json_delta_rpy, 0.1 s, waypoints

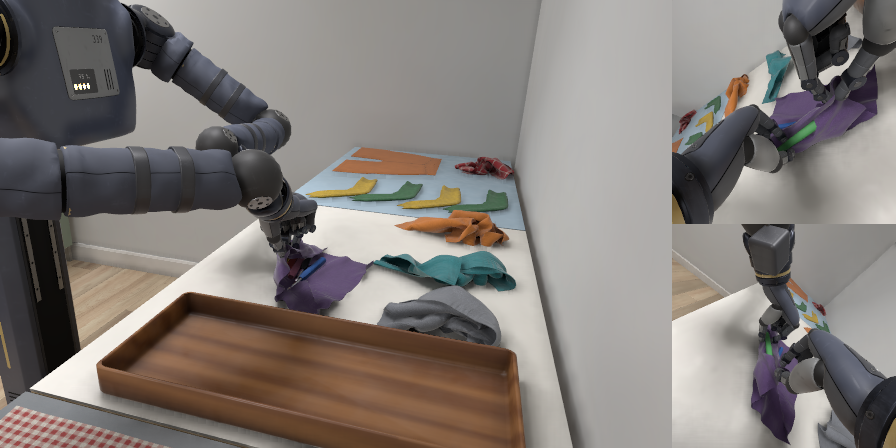R 501 -46 82, -1 28 -96, -4 96 28, 0, tips 17 43 123, 17 57 125, 7 45 63, -10 43 56, -22 42 51. L 465 52 39, 9 2 -100, -94 -34 -9, 0, tips 16 -36 124, 16 -56 125, 6 -44 67, -10 -42 59, -21 -40 53. Base. Camera 781 -744 401, -25 91 -34, 96 28 4

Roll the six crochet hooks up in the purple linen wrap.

{"right": {"position": {"x": 0.8, "y": -1.5, "z": 1.0}, "rotation": {"roll": -0.4, "pitch": 0.0, "yaw": -0.4}, "thumb": {"thumb_x": -0.1, "thumb_y": 10.6, "thumb_z": -4.3}, "index": {"index_x": 1.9, "index_y": -15.9, "index_z": -6.5}, "middle": {"middle_x": 0.0, "middle_y": 0.1, "middle_z": 0.0}, "ring": {"ring_x": -0.1, "ring_y": 0.1, "ring_z": -0.1}, "little": {"little_x": 0.4, "little_y": 0.0, "little_z": 0.0}}, "left": {"position": {"x": -2.3, "y": 5.4, "z": -2.1}, "rotation": {"roll": 0.3, "pitch": 0.2, "yaw": 0.2}, "thumb": {"thumb_x": -1.0, "thumb_y": -5.8, "thumb_z": -1.8}, "index": {"index_x": 0.7, "index_y": 3.2, "index_z": -0.4}, "middle": {"middle_x": -0.1, "middle_y": 0.2, "middle_z": 0.4}, "ring": {"ring_x": -0.1, "ring_y": -0.1, "ring_z": 0.3}, "little": {"little_x": 0.2, "little_y": -0.8, "little_z": -0.4}}}
